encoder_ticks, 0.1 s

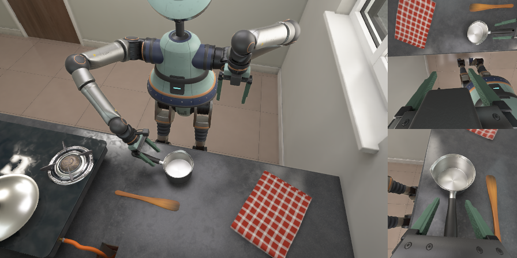R joints 109 28 -131 94 -39 33 -57, 473 -37 92, 4 57 -82, 100 -6 0, 65. L joints -20 137 51 95 137 -103 40, 358 252 404, 0 0 -100, 0 -100 0, 80. Torso joints 370. Camera 979 199 1014, -60 -8 -80, -16 99 3
3290,2366,557,3114,1608,2418,1404,65,1820,3612,2631,3130,3607,882,2508,80,370

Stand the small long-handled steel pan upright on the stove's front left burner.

3257,2351,559,3099,1598,2400,1396,62,1820,3612,2631,3130,3607,882,2508,80,370
